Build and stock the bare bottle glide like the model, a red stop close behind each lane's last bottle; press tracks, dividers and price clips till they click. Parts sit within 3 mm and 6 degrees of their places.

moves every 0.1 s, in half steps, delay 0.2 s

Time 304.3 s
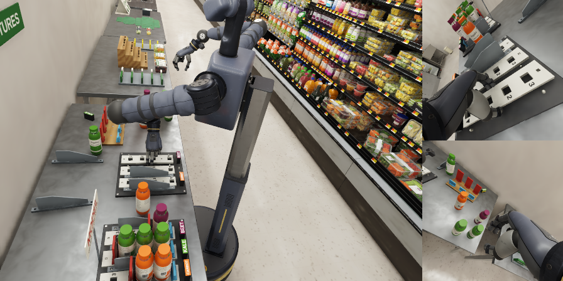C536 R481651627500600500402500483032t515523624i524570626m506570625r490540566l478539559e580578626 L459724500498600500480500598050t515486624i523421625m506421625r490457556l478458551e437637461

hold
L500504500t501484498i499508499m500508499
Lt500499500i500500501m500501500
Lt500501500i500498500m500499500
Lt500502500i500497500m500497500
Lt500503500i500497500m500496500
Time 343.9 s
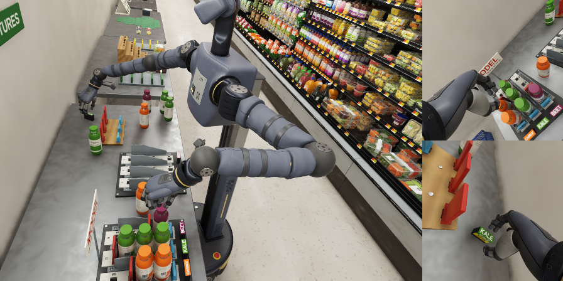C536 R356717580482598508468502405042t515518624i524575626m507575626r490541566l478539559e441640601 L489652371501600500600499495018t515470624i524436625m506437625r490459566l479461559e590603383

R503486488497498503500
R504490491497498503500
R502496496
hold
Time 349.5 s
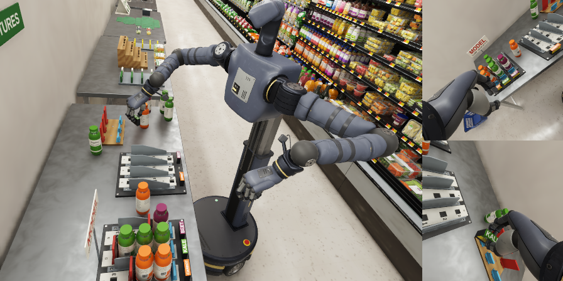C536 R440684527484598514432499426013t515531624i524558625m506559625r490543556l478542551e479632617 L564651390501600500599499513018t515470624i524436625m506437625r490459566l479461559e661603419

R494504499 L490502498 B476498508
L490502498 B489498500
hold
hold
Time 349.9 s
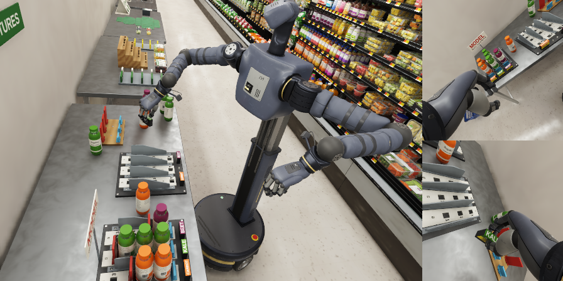C536 R450683529483598513435499424013t515531624i524558625m506559625r490543556l478542551e486631620 L579651396501600500599499516018t515470624i524436625m506437625r490459566l479461559e674603428

hold
hold
hold
hold
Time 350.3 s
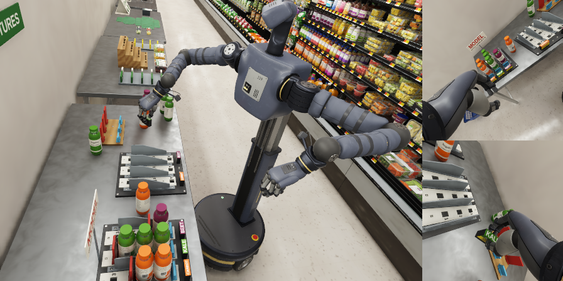C536 R449684529484598513434500425013t515531624i524558625m506559625r490543556l478542551e486631621 L576652395501600501599499515018t515470624i524436625m506437625r490459566l479461559e674603427

hold
hold
hold
R519502482500506500500 B500500500
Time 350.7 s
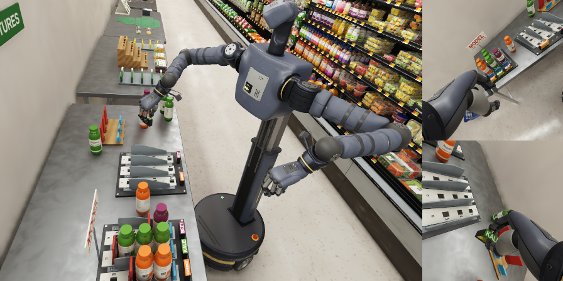C536 R449684529484598513435500424013t515531624i524558625m506559625r490543556l478542551e486631621 L577652396501600500599499516018t515470624i524436625m506437625r490459566l479461559e674603427

R541504463500512500500
R560508444500518500500
R572512432500524500500
R578518428500526500500
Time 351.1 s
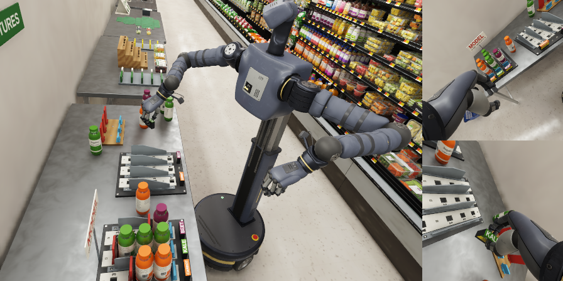C536 R457685522485598514429499430013t515531624i524558625m506559625r490543556l478542551e485638613 L577651396501600500599499516018t515470624i524436625m506437625r490459566l479461559e674603427

R578520430502526501500
R579524432502524501500e511564393
R579528432500524500500e519558394
R577534436500526500500e531556398
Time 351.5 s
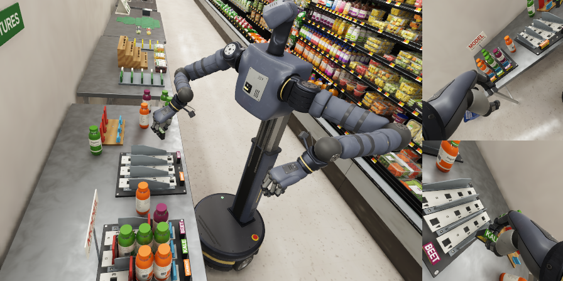C536 R473689507488598517417500445013t515531624i524558625m506559625r490543556l478542551e486654592 L577652396501600500599499516018t515470624i524436625m506437625r490459566l479461559e674603427

R577542440500526500500e542552402
R573552445500526500500e548548412
R564562450501526498500e554544423
R549572463501526498500e554538443
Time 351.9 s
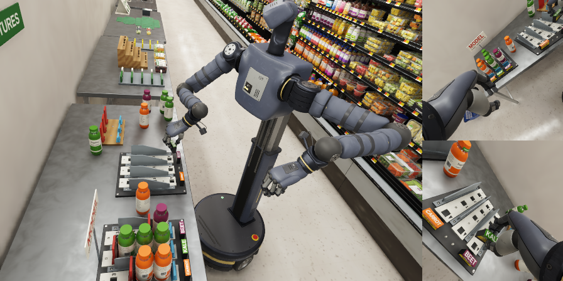C536 R490698494492598519408499462013t515531624i524558625m506559625r490543556l478542551e494665571 L577652396501600500599499516018t515470624i524436625m506437625r490459566l479461559e674603427

R533574475500524500500e548528462
R516560488500516500500
R504540495500510500500
R500520500
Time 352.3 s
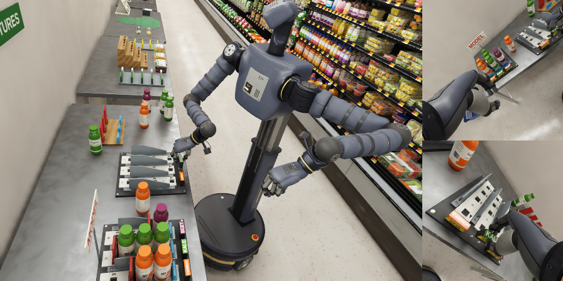C536 R498713488495598521403500477013t515531624i524558625m506559625r490543556l478542551e504671562 L577652396501600500599499516018t515470624i524436625m506437625r490459566l479461559e674603427

R500508500
R500502500
hold
hold
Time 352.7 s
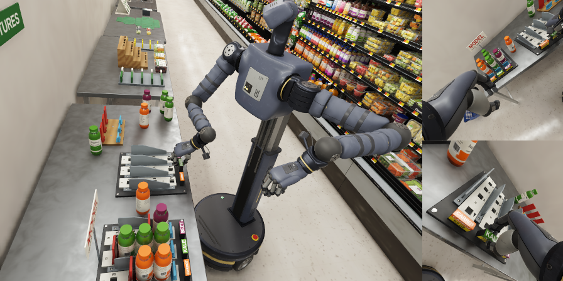C536 R498716488496598521402500480013t515531624i524558625m506559625r490543556l478542551e505672562 L577652396501600500599499516018t515470624i524436625m506437625r490459566l479461559e674603427

R499502502498504499500
R497504501
R498506499
R498506499499502502500
R500510500
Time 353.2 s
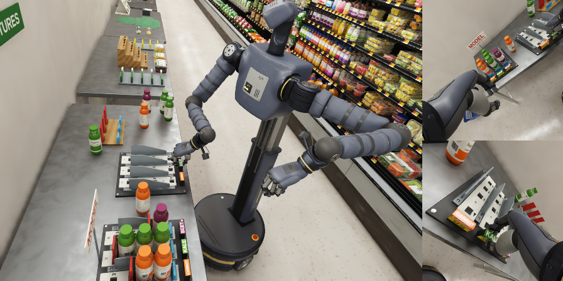C536 R497716488497598520402500481013t515531624i524558625m506559625r490543556l478542551e506672562 L577652396501600500599499516018t515470624i524436625m506437625r490459566l479461559e674603427

R500512500500500500500
R500512500
R500512500
hold
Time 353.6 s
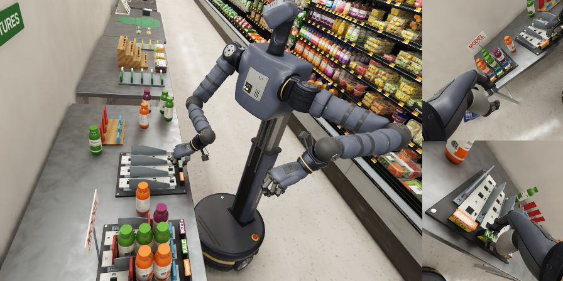C536 R497719488496598520402500482013t515531624i524558625m506559625r490543556l478542551e506673562 L577652396501600500599499516018t515470624i524436625m506437625r490459566l479461559e674603427

Ri498491497m500493497
hold
hold
R499510502t503528488i497485494m499488494r500499501l501499501
R499516502t506542478i495478490m498480490
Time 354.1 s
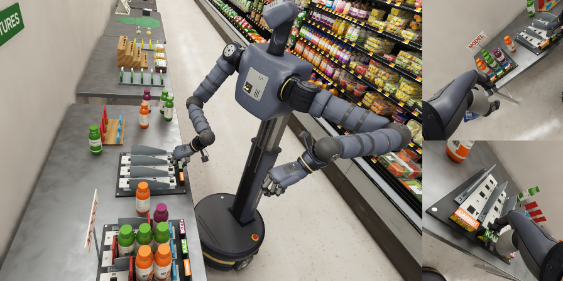C536 R497720488496598520402500482013t515531624i524558626m507559625r490543556l478542551e506673562 L577652396501600500599499516018t515470624i524436625m506437625r490459566l479461559e674603427

R499522502t507546473i495476488m497478488
R499526502503500499500
R499526502m499478487r500501499l500501500
hold
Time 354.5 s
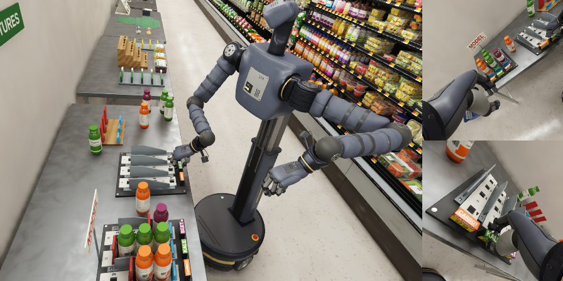C536 R497720487496598520402499482011t513532624i524557625m507558625r490542557l478541552e507673562 L578651396501600500599499516018t515470624i524436625m506437625r490459566l479461559e674603427

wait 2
Rt506536483i497482492m499483491
R500522504t502513497i499494498m500494498
Rt500499500i501501500m501500500
R499520506t501498500i501502500m501502500
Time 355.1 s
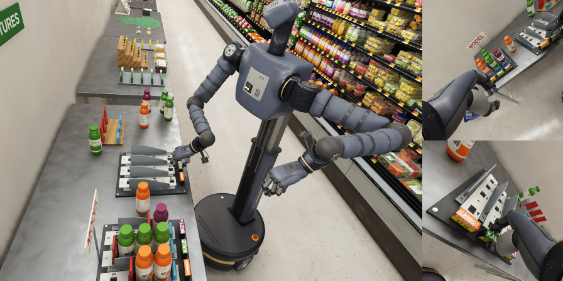C536 R497721487496598520402499482012t512531624i522558625m505558625r490543556l478542551e507673561 L578652396501600500599499516018t515470624i524436625m506437625r490459566l479461559e674603427

Rt501497500i500503500m500503500
R500502504t501497500i500504500m500504500
R501472503t502493500i500509500m500509500r500498503l500498503
R498442504t502495500i501508500r500499503l500499503e481488498
